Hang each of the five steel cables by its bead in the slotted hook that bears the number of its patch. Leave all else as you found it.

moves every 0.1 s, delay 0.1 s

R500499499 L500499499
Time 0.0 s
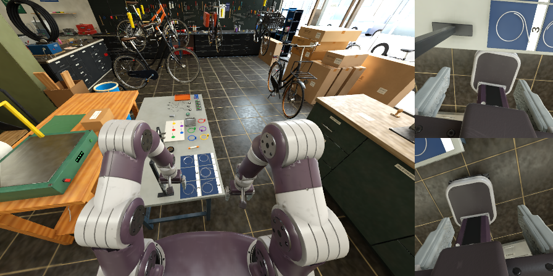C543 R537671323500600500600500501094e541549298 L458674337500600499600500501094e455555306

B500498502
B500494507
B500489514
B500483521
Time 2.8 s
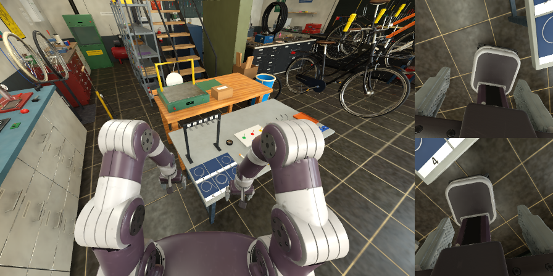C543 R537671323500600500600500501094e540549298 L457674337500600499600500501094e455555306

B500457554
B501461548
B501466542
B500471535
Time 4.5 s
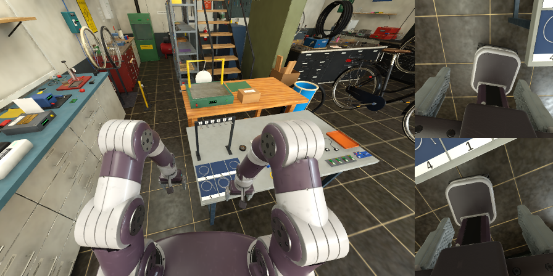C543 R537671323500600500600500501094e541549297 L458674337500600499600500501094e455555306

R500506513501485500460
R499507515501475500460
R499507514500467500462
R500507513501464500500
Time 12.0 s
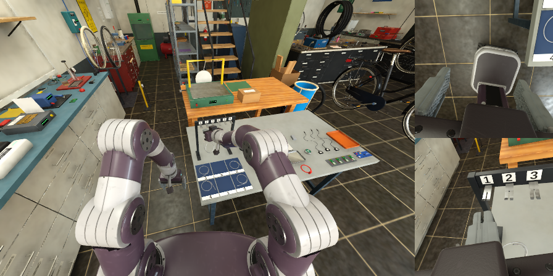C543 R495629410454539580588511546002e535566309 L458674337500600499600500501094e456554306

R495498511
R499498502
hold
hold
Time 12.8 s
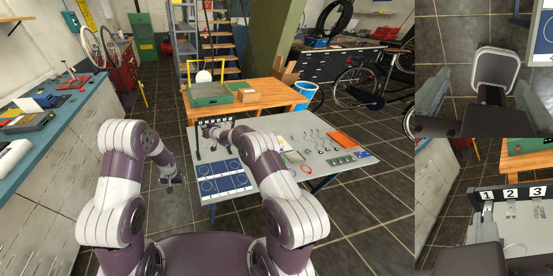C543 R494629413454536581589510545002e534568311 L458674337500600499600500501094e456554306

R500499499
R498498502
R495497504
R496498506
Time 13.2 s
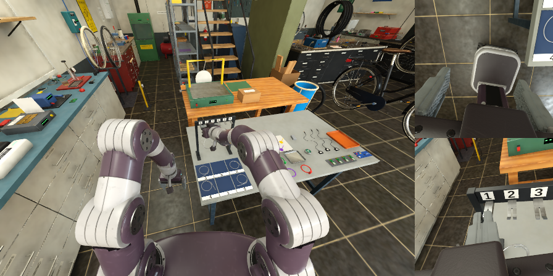C543 R493629414454536581588510546002e533569312 L458674337500600499600500501094e455554306

R498499507
R499499507
R498499508
R498500509
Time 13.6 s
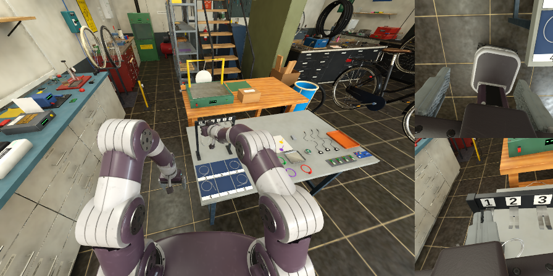C543 R492629418454536581588510546002e533571315 L458674337500600499600500501094e456554306

R498501508
R499501506
R500502503
hold
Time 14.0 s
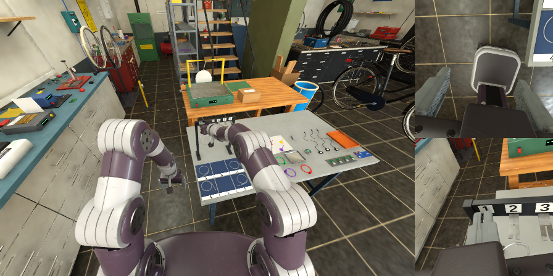C543 R491630421454536581588510546002e532573317 L458674337500600499600500501094e456554306

hold
R500500499
hold
hold
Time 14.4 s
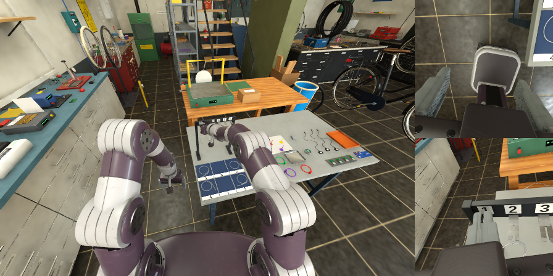C543 R491630422454536581588510546002e532573317 L458674337500600499600500501094e456554306

hold
hold
hold
hold
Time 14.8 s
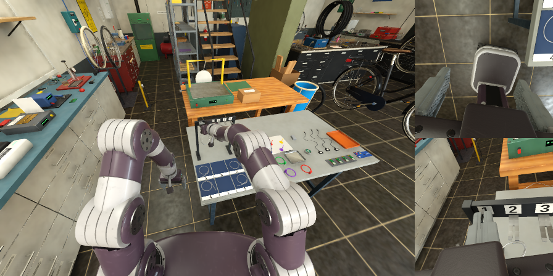C543 R491630422454536581588510546002e532573317 L458674337500600499600500501094e456554306

hold
hold
hold
hold
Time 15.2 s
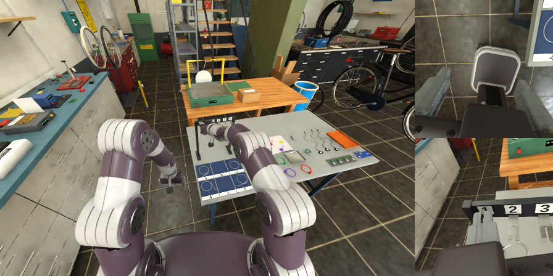C543 R491630422454536581588510546002e532573317 L458674337500600499600500501094e456554306

R500500499500500500514
hold
hold
R505497492499500500500
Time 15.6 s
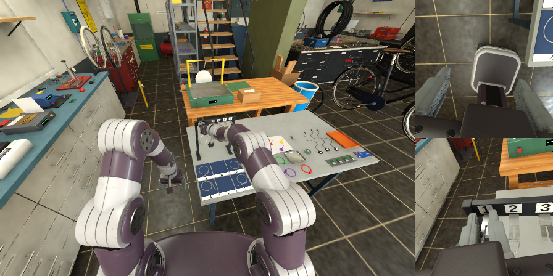C543 R491630422454536581588510546016e532573317 L458674337500600499600500501094e456554306

R513495481497501500500
R525498471492504502500
R537504464486507506500
R539508467482510513500
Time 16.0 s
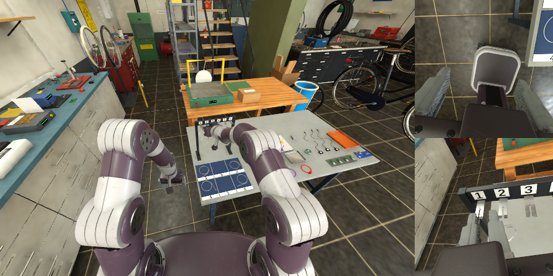C543 R501630410457544579590519539016e537564310 L458674337500600499600500501094e456554306

R533512476479513521500
R528515484477514524500
R525516487476515524500
R525516488476516524500
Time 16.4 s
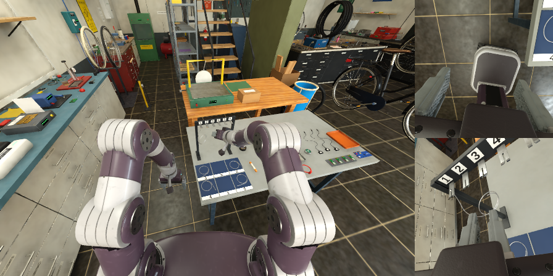C543 R514637402455554571581558508016e544559310 L458674337500600499600500501094e455554306

R525517489476517523500
R524518490475517521500
R524519492474517520500
R523520493474518518500
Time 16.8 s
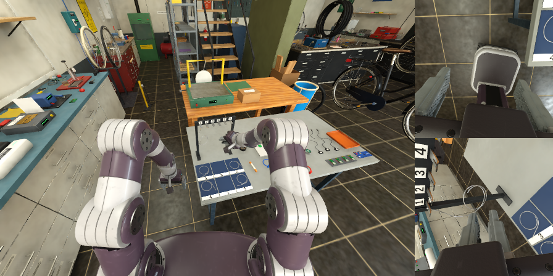C543 R525645399451563560555576465016e550560315 L458674337500600499600500501094e455554306

R523521493474520516500
R523522494473521515500
R523522494473522513500
R523523495473523511500
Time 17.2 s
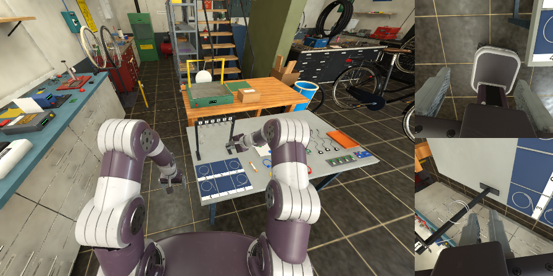C543 R535655396451574547520561424016e556565320 L458674337500600499600500501094e455554306

R522524496473523508500
R522524496473525505500
R522524496474526502500
R522525497476527500500
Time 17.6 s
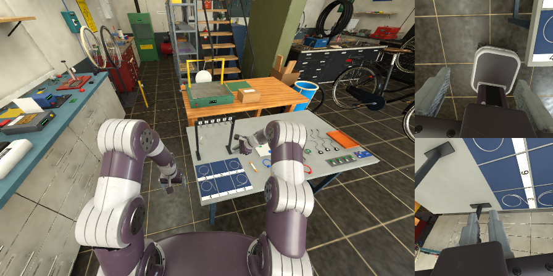C543 R545667394457585530483525405016e560573326 L458674337500600499600500501094e455554306

R522526497477528497500
R521526497478529494500
R520526498480530491500
R519526498483531489500
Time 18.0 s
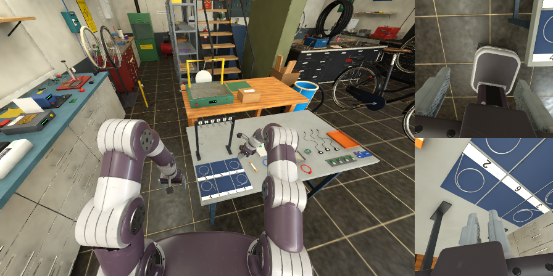C543 R555679393473595513444496417016e560583331 L458674337500600499600500501094e455554306

R519527498486531486500
R519531499489529485500
R519538500491528485500
R514537500494520489500
